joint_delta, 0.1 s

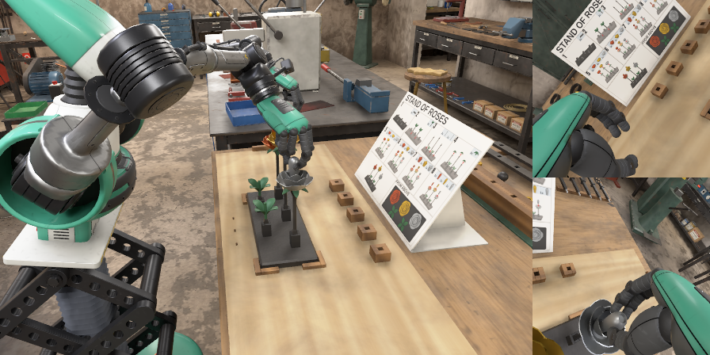R joints 147 26 -116 106 95 -96 119, 499 -108 245, 1 1 -100, 63 -77 0, 16, tips 15 31 124, 24 62 125, 6 62 125, -10 43 56, -22 42 51. L joints 134 75 -109 102 99 -63 3, 550 319 216, 0 0 -100, -91 41 0, 30, tips 15 -24 124, 23 -69 125, 6 -69 125, -10 -40 66, -21 -39 60. Torso joints 189. Base. Camera 360 -895 598, 9 89 -44, 99 -12 -4

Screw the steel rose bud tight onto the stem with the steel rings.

R472412483370609390694485t501514496i499493498m500492497r500500500l501499501 L499499500500500501500501t500500500i500501499m500500500r500500500l500500500 B500500500
